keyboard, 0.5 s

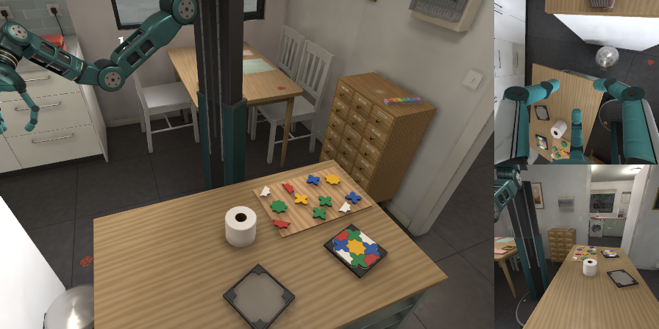R -617 448 678, 1 90 -43, -2 43 90, 62, tips 0 -40 152, 34 20 153, -34 20 153. Base. Camera 908, 2 64 77, 100 -3 0

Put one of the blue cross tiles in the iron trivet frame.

B 4 0 2.6
